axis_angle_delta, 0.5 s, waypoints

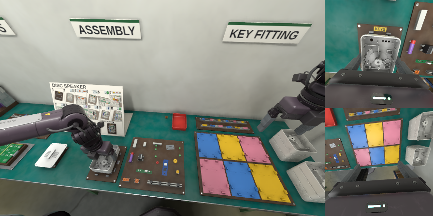R 412 -356 306, 0 0 -100, 0 -100 0, 110. L 351 312 59, 1 0 -100, 0 -100 0, 94. Base. Camera 134 10 645, 70 8 -71, 11 -99 0

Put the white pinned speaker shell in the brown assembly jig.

right position: 0.1 0.0 0.0
left position: 0.0 0.2 -0.1; rotation: -0.27 0.01 0.96 0.7; gripper: 8.4
